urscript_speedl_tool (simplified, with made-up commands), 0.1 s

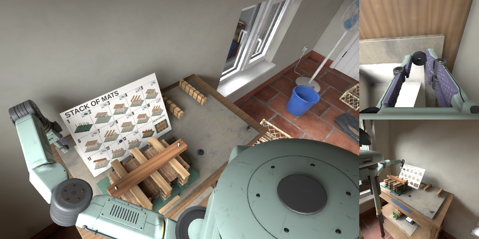R -412 824 512, 16 98 11, -60 1 80, 27. Base. Camera 891, 8 76 65, 99 -11 0

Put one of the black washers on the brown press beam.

speedl(in_tool([0.017, -0.172, -0.119, 0.13, 0.02, -0.08]), a=5)
rq_move(255)
set_base([0.000, 0.000, 0.00])
